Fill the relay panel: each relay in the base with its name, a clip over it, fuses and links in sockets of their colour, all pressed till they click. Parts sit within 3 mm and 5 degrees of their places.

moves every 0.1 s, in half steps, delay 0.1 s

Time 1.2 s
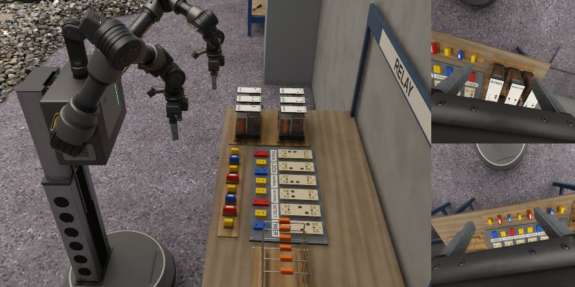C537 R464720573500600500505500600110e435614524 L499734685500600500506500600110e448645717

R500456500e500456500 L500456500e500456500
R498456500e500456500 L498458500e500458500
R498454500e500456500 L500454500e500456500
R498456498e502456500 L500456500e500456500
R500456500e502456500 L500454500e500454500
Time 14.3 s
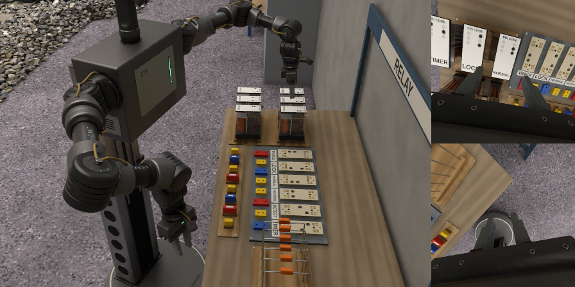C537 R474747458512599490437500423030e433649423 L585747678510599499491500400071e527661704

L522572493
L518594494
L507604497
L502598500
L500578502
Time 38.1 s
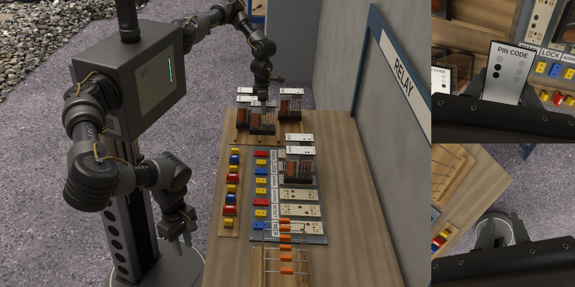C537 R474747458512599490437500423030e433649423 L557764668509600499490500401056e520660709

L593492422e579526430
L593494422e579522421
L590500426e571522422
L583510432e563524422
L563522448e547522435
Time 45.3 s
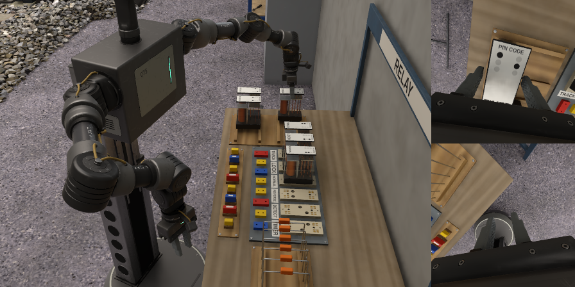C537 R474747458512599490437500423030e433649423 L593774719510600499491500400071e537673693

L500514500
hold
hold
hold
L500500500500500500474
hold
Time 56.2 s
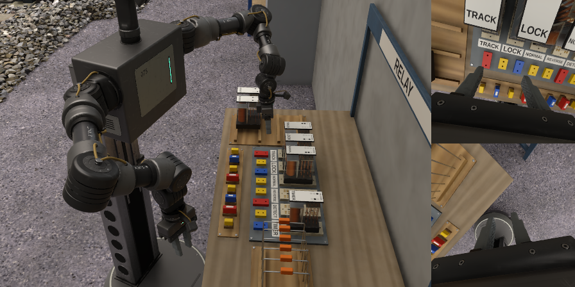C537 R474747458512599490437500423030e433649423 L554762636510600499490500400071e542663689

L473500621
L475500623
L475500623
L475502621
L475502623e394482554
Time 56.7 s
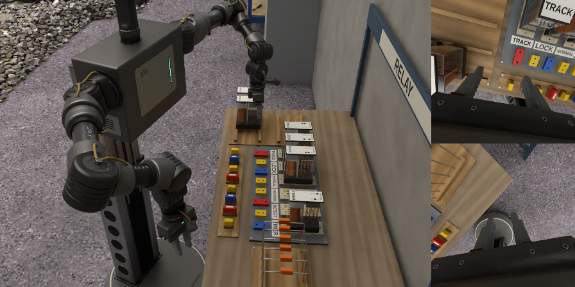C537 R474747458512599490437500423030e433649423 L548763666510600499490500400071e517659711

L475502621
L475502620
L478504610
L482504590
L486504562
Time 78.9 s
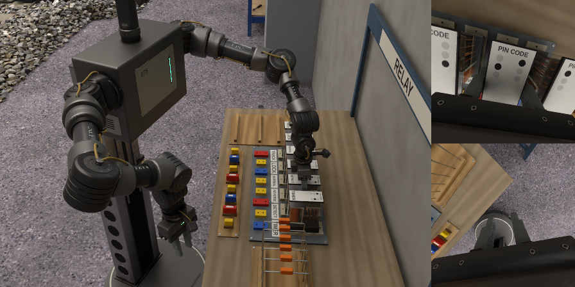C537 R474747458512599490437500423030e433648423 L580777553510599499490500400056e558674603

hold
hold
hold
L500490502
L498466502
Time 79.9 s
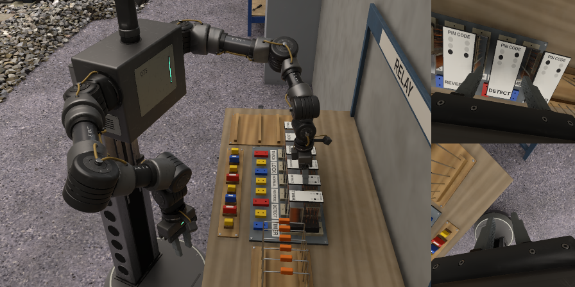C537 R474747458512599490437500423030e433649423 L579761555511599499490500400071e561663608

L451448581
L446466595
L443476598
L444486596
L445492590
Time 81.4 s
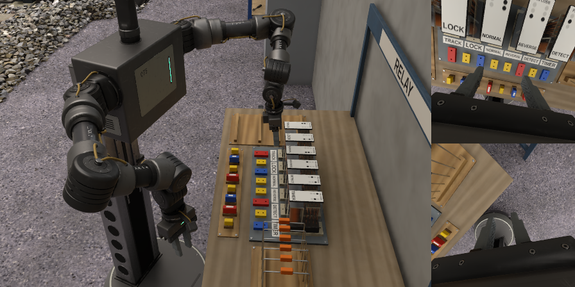C537 R474747458512599490437500423030e433649423 L557747591510599500490500400071e563653645

L502500500
hold
hold
hold
B497500498
B488500491
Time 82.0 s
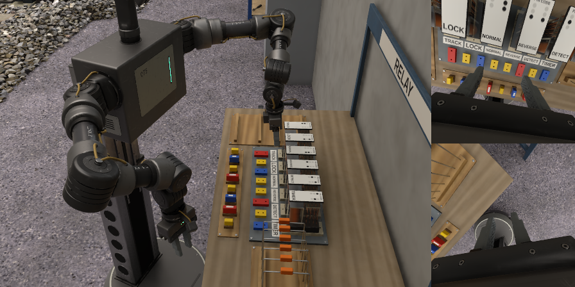C537 R474747458512599490437500423030e433649423 L557747591510599499490500400071e562653645

B475500479
L493498503 B462501464
R487496503 B451503451
R485496501 L488494499 B442504444
L492494498500502500500 B436505441
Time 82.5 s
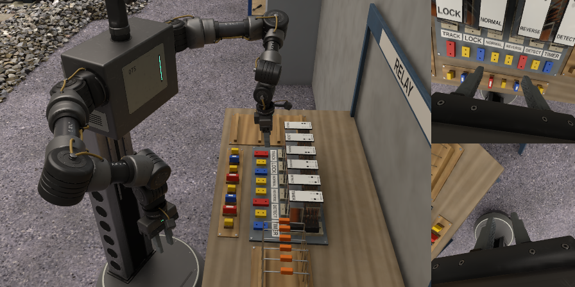C537 R455747462511599489432500427030e411649430 L546748590510600499485500401071e554653643

B434505442
B433506443
L503502503 B436505448
B441505454
L500500500 B451504464
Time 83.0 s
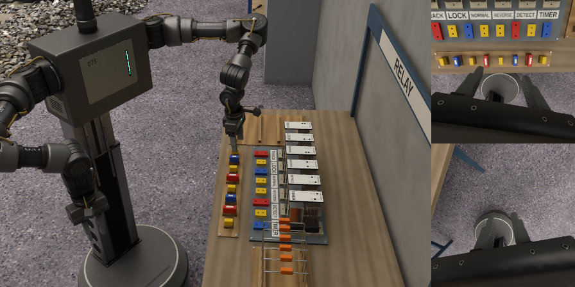C537 R402747476509599488419500441030e353649453 L517747584509600497465500406071e535653634

B462504472
R507504495 L507504497 B475503484
R512504494 L511506498 B488503495
R511502496 B498502507
B501502512
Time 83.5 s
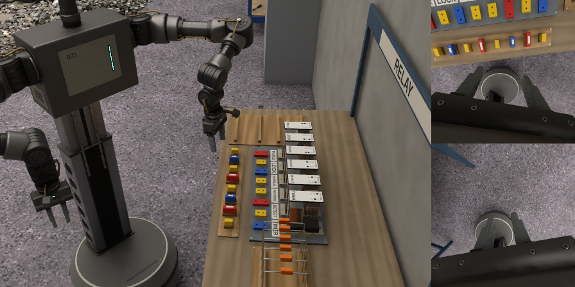C537 R376747488508599486414500449030e327649469 L501747584510599496456500410071e525653633

L502502498500498500500 B501502519
B500502527
R497498503 L495496505 B500502537
B499502545
B500502553
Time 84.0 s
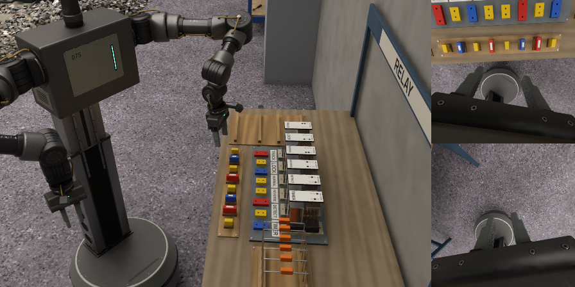C537 R387747487509599487418500443030e340649465 L504748592510599497463501407071e523653645

B500502560
R504500501 B500502566
L502500502 B500502570
B500503577
B499503581
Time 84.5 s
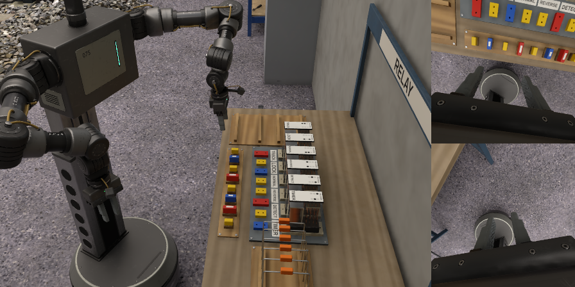C537 R418747495511599490433500426030e375649462 L507748624510599499486501401071e514653678

B499503583
B499503587
B499503588
B498503585
B498503586
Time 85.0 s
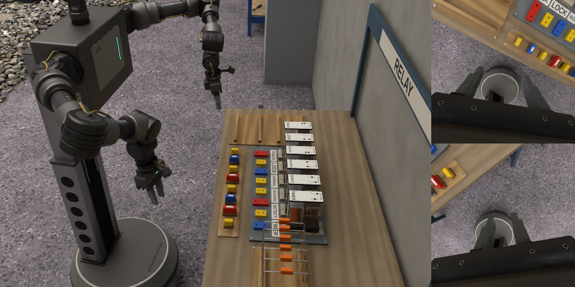C537 R453747514514599494458500409030e422649470 L500748664510599502516500401071e491653718

B498503586
B498503583
B498503579
B499503576
B499503570
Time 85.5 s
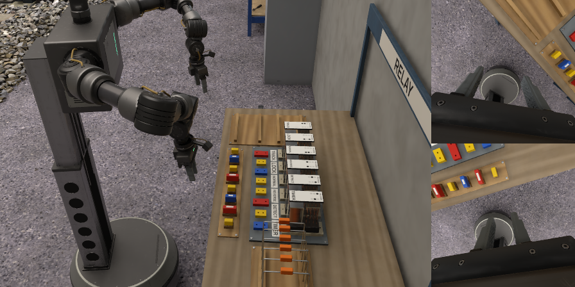C537 R480747543515599498487500401030e464649491 L480748700509599505545500411071e456653748

B499504563
B499504557
B499504551
L500500498 B500504542
R498500498 B500504534
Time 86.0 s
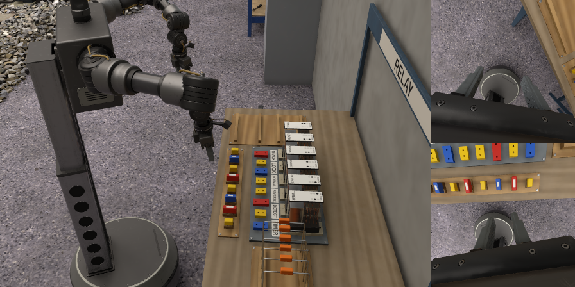C537 R495747568515599501509500400030e490649515 L460748722508599507563500423071e426653764

B500504525
B500504515
R499500496 L501498494
L501498496 B506504499
B517503489
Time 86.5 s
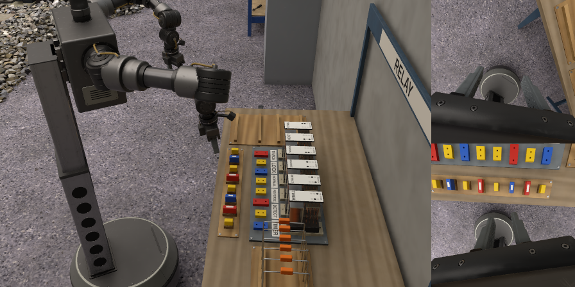C537 R498747578515599503517500402030e498649525 L451748728507599507569500428071e414654767

B532503477
R507502504 L509504504 B544501460
B554500450
R509506496 L513502497 B562499446
B566498446
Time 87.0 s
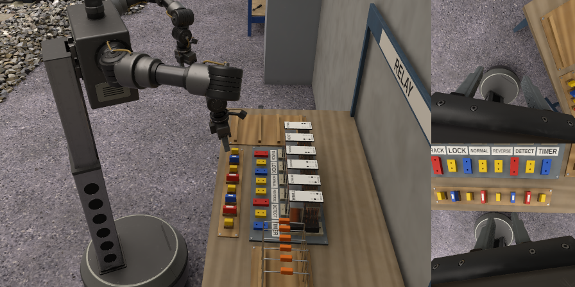C537 R511747579516599502513500401030e509649525 L471748731508599507566500425071e436653771

L499498496500502500500 B568497445
L498500500 B566497448
B560497455
L498500502 B553497459
B543497466
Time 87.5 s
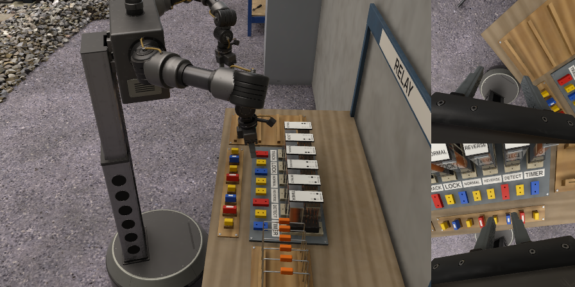C537 R535747569515599500498500400030e524649516 L518748725508600506554500416071e489654770

B531498475
B517498485
R493496503 L491496502
hold
hold
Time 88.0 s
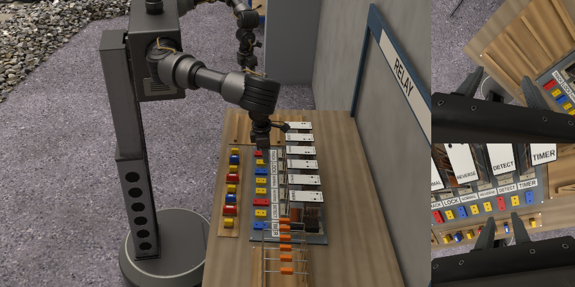C537 R544748562515599499491500400030e529649511 L539748719508600505547501412071e512654767

hold
hold
hold
hold
hold
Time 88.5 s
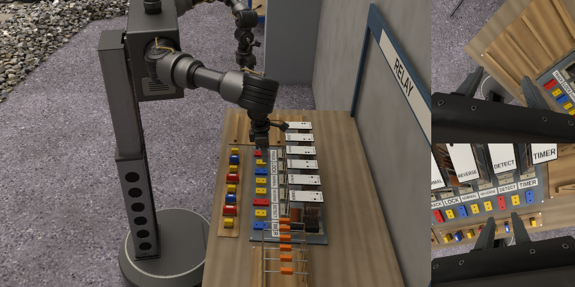C537 R544747563515599499491500400030e529649511 L538748720509600505548500412071e511654767

hold
hold
hold
R505496477 B500500500
R507492452
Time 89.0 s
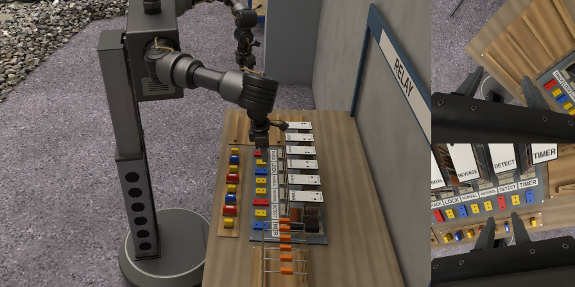C537 R544747563515599499491500400030e529649511 L538747720509599505548500412071e511654768

R510490420
R512494400
R517498387
R517502385
R519504387500502500500
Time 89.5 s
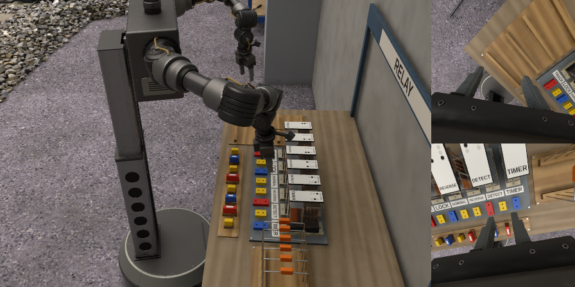C537 R547746544515599499491500400030e513650496 L537747720509599505548500412071e511654768

R519506387
R517510389
R515518389
R514530392500500500500
R516544401
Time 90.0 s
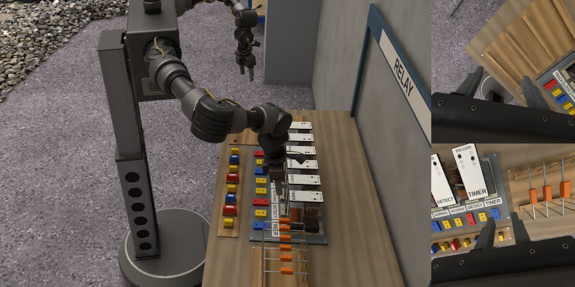C537 R552748517515599499491500400030e496653486 L538747720509599505548500412071e511654768

R512560429
R508570455
R502564480
R501552496
R500528502
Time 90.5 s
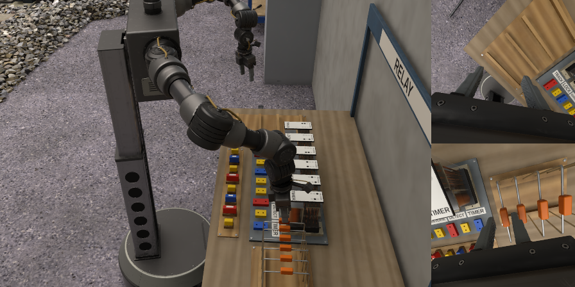C537 R554762501515599499491501400030e496658486 L538747720509599505548500412071e511654768

hold
hold
hold
R500500500
R500500500500500500470
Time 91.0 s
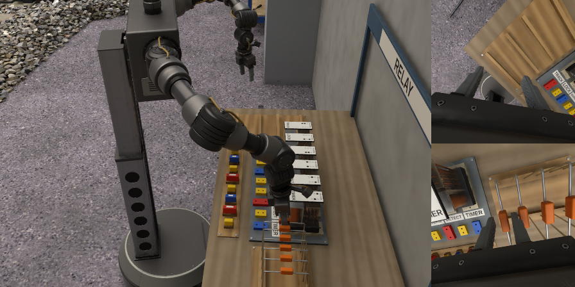C537 R554766501515599499490500400030e497659487 L538747720509599505548500412071e511654768

hold
hold
hold
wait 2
R500496500
R500474500
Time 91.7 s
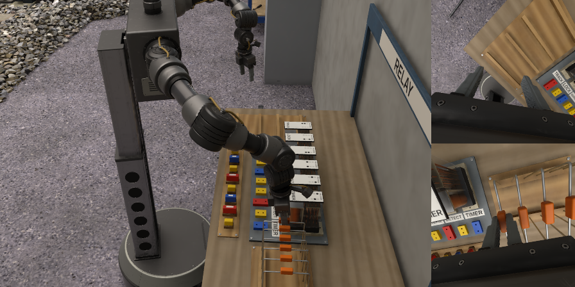C537 R554766501515599499490500400012e497659487 L538747720509599505548500412071e511654768

R500444502
R501410504
R500390508
R504380519
R507380532
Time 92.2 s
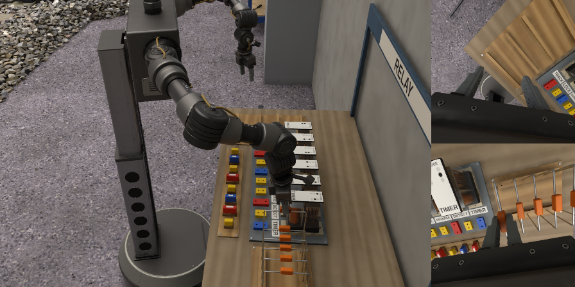C537 R555751501516599499491500400012e492655484 L538747720509599505548500412071e511654768

R514388548
R519396564
R523412581e548450523
R526426596e562434534
R527444607e572422547
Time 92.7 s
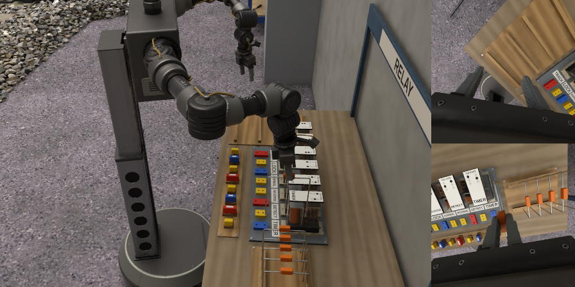C537 R558724514516599499491500400012e495648486 L538747720509599505548500412071e511654768

R528460613e576434554
R530474615
R531486618
R531494620
R530500622
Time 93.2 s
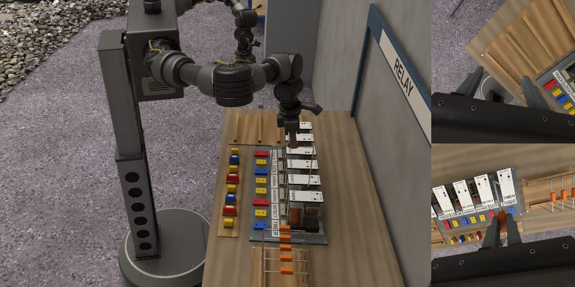C537 R564715541515599498490500400012e514633499 L538747720509599505548500412071e511653767

R532500622e580476590
R532500622
R529500619
R529500619
R531500620e557480611
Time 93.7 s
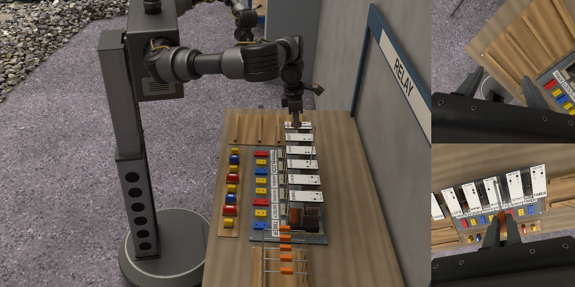C537 R571715571515599499491500400012e533628521 L538748720509599505548500412071e511654767

R531500620e549472620
R531500620e543482620
R530500622e537496617
R531502620e532506616
R531502618e525508618
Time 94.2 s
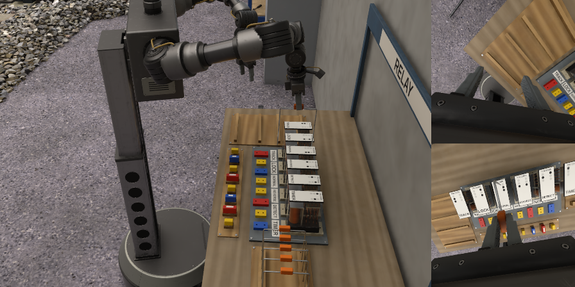C537 R578715600515599498491500400012e544625550 L538748720509599505548500412071e511654767

R529504617
R531504620
R529506619
R529510611
R523520589
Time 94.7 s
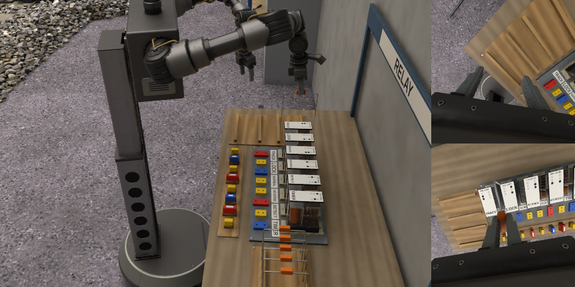C537 R585716629514599499491500400012e548628579 L538747720509599505548500412071e511654767

R515536561
R508566530
R502596509
R501618496500502500500
R501622496
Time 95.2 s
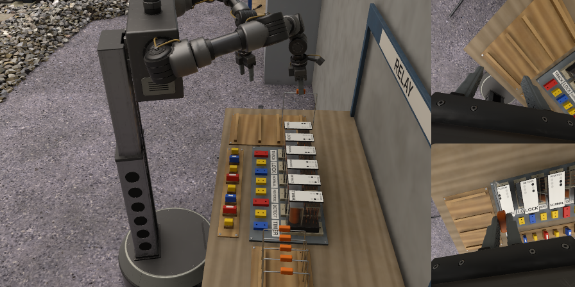C537 R589729644515599499491500400012e548639596 L537747720509599505548500412071e511654768

R500620500
R500608500
R498588500
R498562500
R498534498
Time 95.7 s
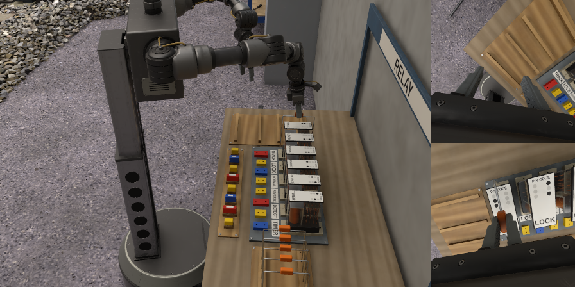C537 R589756644514599498490500401012e548659599 L538748720509599505548500412071e511654768

hold
R500500500
hold
hold
hold
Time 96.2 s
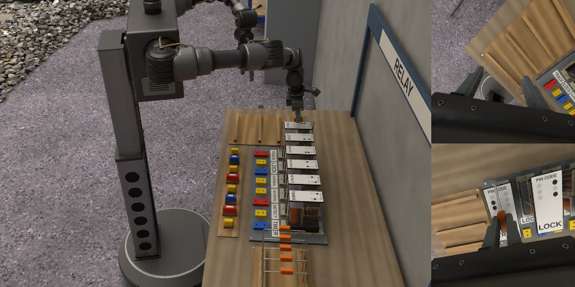C537 R589761643515599498490500401012e548662600 L538747720509599505548500412071e511654768

R502502498
R505508497
R503518497
R500526500500498498500
R500530500
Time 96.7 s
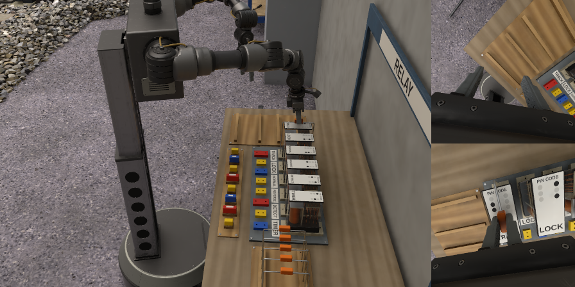C537 R589763643515599499490500401012e547664601 L538747720509599505548500412071e511654768

R500532500
R500530500
R500536500
R500540500
R500540498500500502500
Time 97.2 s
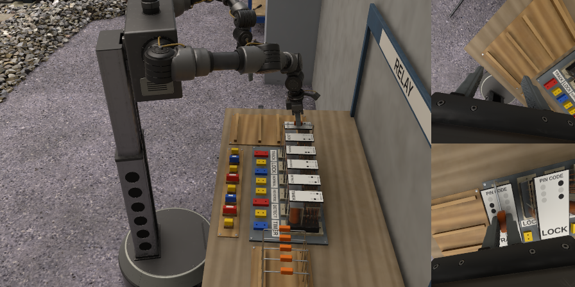C537 R589765643516599499490500400012e547667602 L536747720509599505548500412071e511654768

R500530498
R500518498
R500508500
R500502500
R500500500
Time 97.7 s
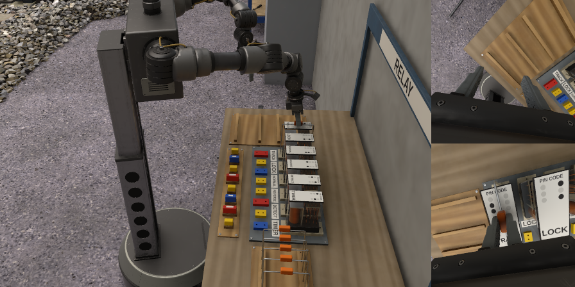C537 R589765643517599499490500400012e547666601 L537748720509599505548500412071e511654768

hold
hold
hold
R500500500501500504517
hold
hold
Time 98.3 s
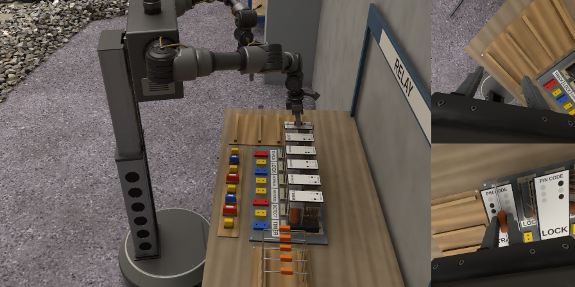C537 R589765643516599499490500400022e547666601 L537747720509599505548500412071e511653768

hold
R498496500500500500500
R498476500
R499456494
R494454470
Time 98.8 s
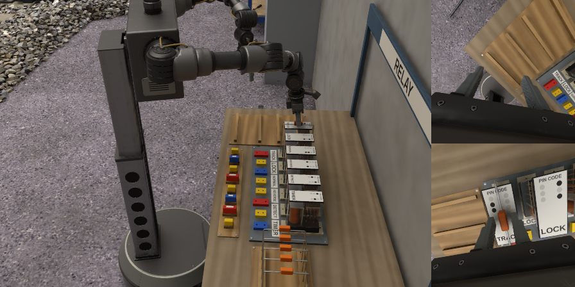C537 R589762643515599499490500400029e547665600 L538747720509599505548500412071e511654768

R485466439
R477480409e522462400
R473488392
R471494381
R469494380
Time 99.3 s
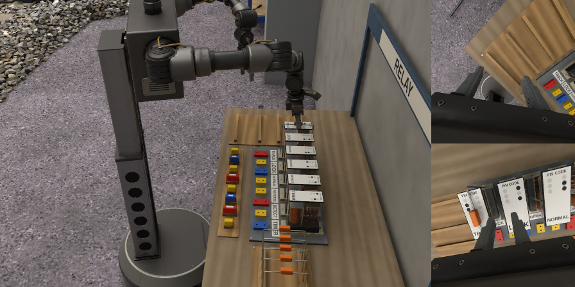C537 R585756625516599499490500400029e552655582 L538747720509599505548500412071e511654768

R469496380
R469496382
R469498380e479482391
R471498381e474486396
R469500380e464504385
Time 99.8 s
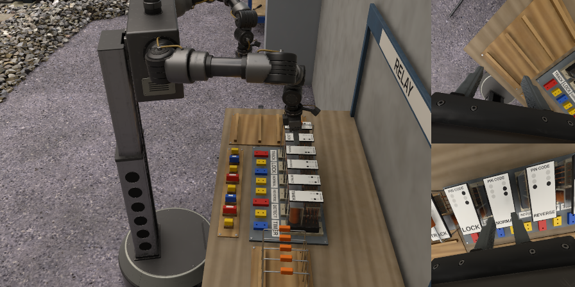C537 R578755596515599499490501400029e550651553 L538748720509599505548500412071e511654768

R469500380e456514384
R469500380
R471498381
R469500382e435512395
R469500382
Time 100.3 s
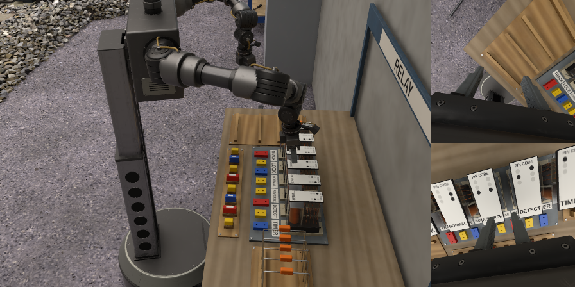C537 R571755567515599499490501400029e539652525 L538747720509599505548500412071e511653768

R469500382
R471500381
R471502383
R469502382e418512428
R469502382e416514434
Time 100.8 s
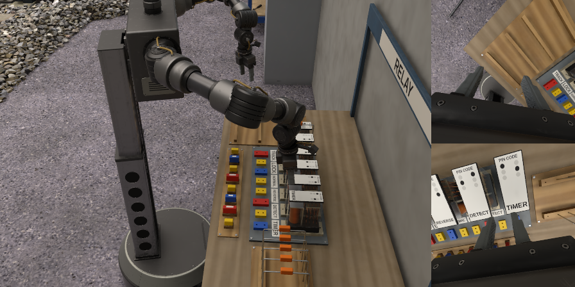C537 R565755538515599499490501400029e521654502 L538747720509599505548500412071e511653768

R469502382
R471504381
R469506380
R470508385
R471510389
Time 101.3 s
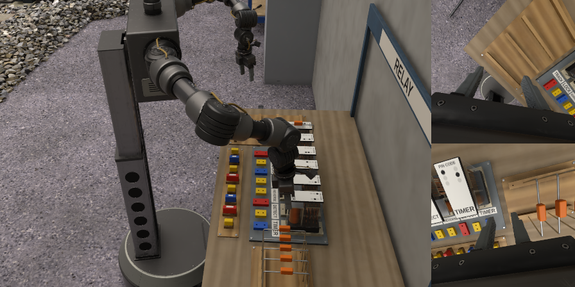C537 R558756508515599499490501400029e501656488 L538747720509599505548500412071e511654768

R476520406
R481530430
R490540463
R497542487
R500530500
